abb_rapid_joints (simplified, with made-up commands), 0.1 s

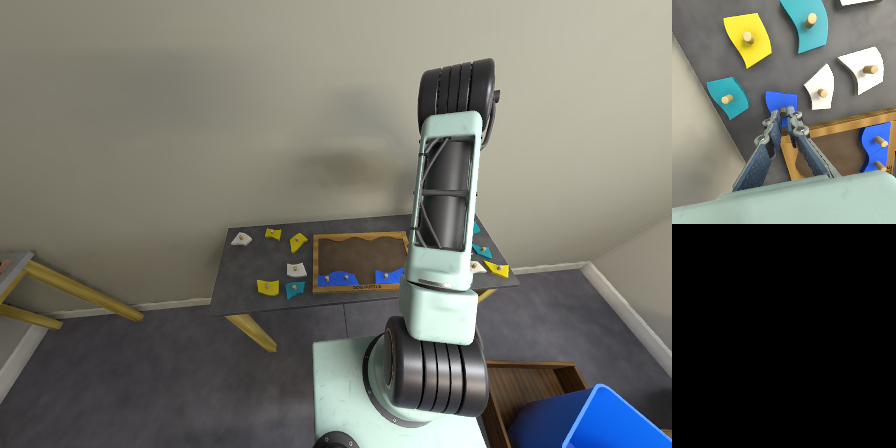R joints 12 50 -23 99 28 38 42, 477 -247 55, -1 0 -100, -100 3 1, 11. Torso joints 397. Base. Camera -5 127 741, 62 -6 -78, -10 -99 0
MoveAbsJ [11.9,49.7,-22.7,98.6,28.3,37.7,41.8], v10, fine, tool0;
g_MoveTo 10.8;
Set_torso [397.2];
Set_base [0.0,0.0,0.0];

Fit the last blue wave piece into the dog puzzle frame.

MoveAbsJ [9.3,44.6,-24.2,102.7,26.8,38.8,42.8], v300, fine, tool0;
g_MoveTo 6.9;
Set_base [-0.2,-0.1,0.0];
